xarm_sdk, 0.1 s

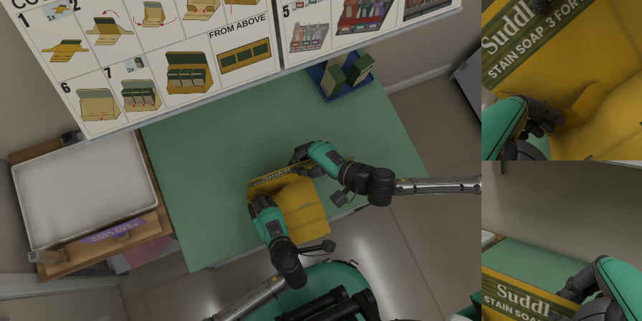R 495 -54 163, 18 51 -84, 98 0 20, 0, tips 16 42 123, 22 53 125, 6 51 124, -13 48 121, -27 49 109. L 421 38 31, 21 -1 -98, -97 8 -21, 80, tips 15 0 124, 22 -94 126, 4 -94 125, -12 -95 121, -28 -95 107. Base. Camera 327 168 1134, 24 -11 -97, -42 -91 0
right.set_servo_cartesian([494.7, -53.6, 163.3, 166.4, -29.7, 96.8])
right.set_gripper_position(0)
right.move_thumb(16.1, 41.6, 123.0)
right.move_index(21.6, 52.9, 125.3)
right.move_middle(5.5, 50.9, 123.6)
right.move_ring(-12.7, 47.7, 121.0)
right.move_little(-27.3, 49.2, 108.7)
left.set_servo_cartesian([421.3, 37.7, 31.4, -167.6, 0.2, -94.7])
left.set_gripper_position(705)
left.move_thumb(15.2, 0.4, 124.4)
left.move_index(21.6, -93.9, 125.8)
left.move_middle(3.8, -94.4, 125.4)
left.move_ring(-12.5, -95.3, 121.3)
left.move_little(-27.9, -95.4, 106.9)
base.move(0.0, 0.0, 0.0)

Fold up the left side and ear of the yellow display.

right.set_servo_cartesian([494.1, -54.0, 155.1, 167.2, -29.4, 96.3])
right.move_thumb(12.1, 71.6, 107.0)
right.move_index(18.7, 29.8, 113.2)
right.move_middle(5.1, 42.0, 118.6)
right.move_ring(-11.1, 41.0, 117.2)
right.move_little(-27.2, 49.2, 108.7)
left.set_servo_cartesian([412.2, 43.6, 30.9, -170.9, -0.2, -94.7])
left.set_gripper_position(659)
left.move_thumb(15.2, -5.6, 124.4)
left.move_index(20.6, -90.9, 125.8)
left.move_middle(3.8, -89.4, 125.4)
left.move_ring(-12.5, -89.3, 121.3)
left.move_little(-27.9, -90.4, 108.9)
